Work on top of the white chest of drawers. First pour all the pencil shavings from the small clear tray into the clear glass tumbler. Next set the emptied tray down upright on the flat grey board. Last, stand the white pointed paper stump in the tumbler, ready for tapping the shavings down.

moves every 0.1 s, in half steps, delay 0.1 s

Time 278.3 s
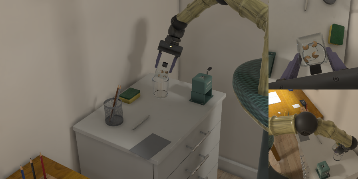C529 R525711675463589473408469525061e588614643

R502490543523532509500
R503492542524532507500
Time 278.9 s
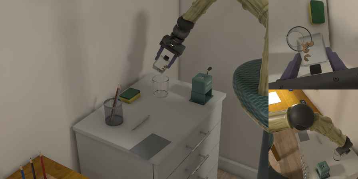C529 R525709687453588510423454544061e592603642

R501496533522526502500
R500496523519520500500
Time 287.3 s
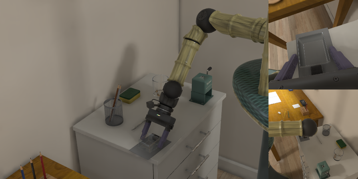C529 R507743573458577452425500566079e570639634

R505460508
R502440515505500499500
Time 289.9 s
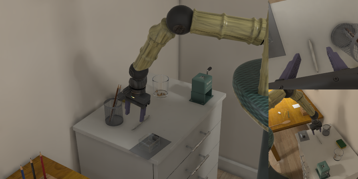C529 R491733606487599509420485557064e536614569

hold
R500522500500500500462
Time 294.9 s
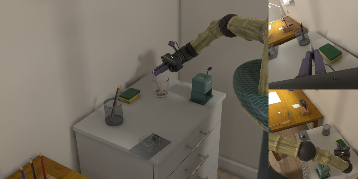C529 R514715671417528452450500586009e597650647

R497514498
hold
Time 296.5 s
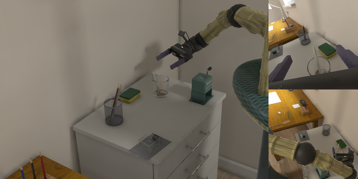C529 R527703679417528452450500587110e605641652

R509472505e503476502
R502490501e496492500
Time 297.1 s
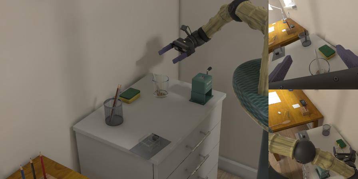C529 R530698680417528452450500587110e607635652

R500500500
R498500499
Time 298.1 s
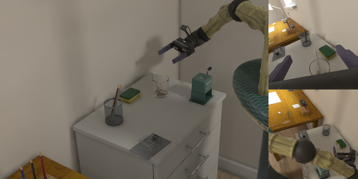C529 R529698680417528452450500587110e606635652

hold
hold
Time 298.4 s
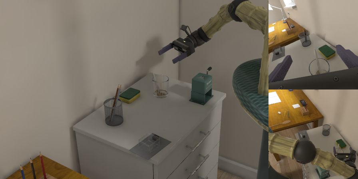C529 R529698681417528452450500587110e606635652

R501500498
R502500504
hold
hold
hold
R500500500
hold
hold
hold
hold
hold
hold
R497500498
hold
hold
hold
hold
hold
hold
hold
hold
hold
R503498499
hold
hold
hold
hold
R502500501
hold
hold
hold
R499498497
hold
hold
hold
hold
hold
hold
hold
hold
hold
hold
hold
hold
R499498497
hold
R501500503
hold
hold
R500500500
hold
hold
hold
hold
R499498497
R497500498
hold
hold
hold
hold
hold
hold
hold
hold
hold
R502498501
R501498498
hold
hold
hold
hold
hold
hold
hold
hold
hold
R502500501
hold
hold
R501498498
hold
hold
hold
R497498498
hold
hold
hold
hold
R503498502
hold
hold
R500500496
hold
R500498500
R501500505
R502500504
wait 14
R498498496
hold
hold
hold
hold
hold
R499500497
R500498496
hold
hold
hold
hold
hold
R502500504
hold
hold
R498498496
R499498497
R499498497
done
